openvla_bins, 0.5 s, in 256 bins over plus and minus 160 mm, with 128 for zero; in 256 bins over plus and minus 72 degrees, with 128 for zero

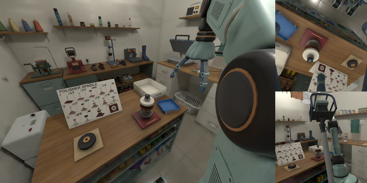R 239 -56 410, 0 84 54, -85 28 -44, 142, tips 0 -82 147, 71 41 147, -71 41 147. Base. Camera 613, 0 -84 -54

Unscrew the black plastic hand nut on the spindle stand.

128 128 128 128 128 128 255 128 128 128 128 128 128 128 128 128 157 78 130
